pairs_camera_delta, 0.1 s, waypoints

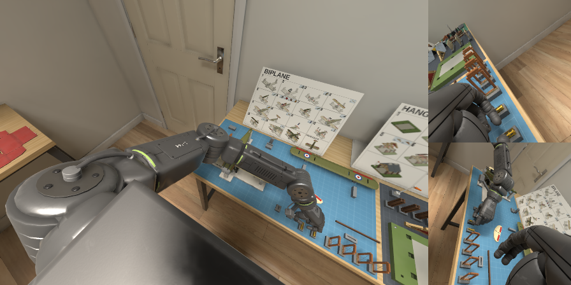R 512 314 250, 0 61 79, -48 -69 54, 50, tips 13 8 104, 20 70 105, 5 70 105, -8 34 55, -18 33 50. L 314 292 545, -7 70 71, -86 -41 31, 6, tips 14 -26 90, 15 -53 92, 5 -37 62, -8 -34 56, -18 -33 50. Base. Head 32 53. Camera 1436, 0 -61 -79

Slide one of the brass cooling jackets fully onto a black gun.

R: position x=+0 y=+0 z=+0 rotation rx=+0.2 ry=+0.3 rz=+0.0 grip=+1 thumb thumb_x=+0 thumb_y=+0 thumb_z=+0 index index_x=+0 index_y=+0 index_z=+0 middle middle_x=+1 middle_y=+0 middle_z=+0 ring ring_x=+0 ring_y=+0 ring_z=-1 little little_x=+0 little_y=+0 little_z=+0 | L: position x=-1 y=+8 z=+10 rotation rx=+0.1 ry=+0.4 rz=+0.3 grip=+1 thumb thumb_x=+0 thumb_y=+0 thumb_z=+0 index index_x=+0 index_y=+1 index_z=+0 middle middle_x=+0 middle_y=+0 middle_z=+0 ring ring_x=+0 ring_y=+0 ring_z=+0 little little_x=+0 little_y=+0 little_z=+0 | base forward=+0 left=+0 turn_left=+0.0 | head pan=-0.4 tilt=-0.1
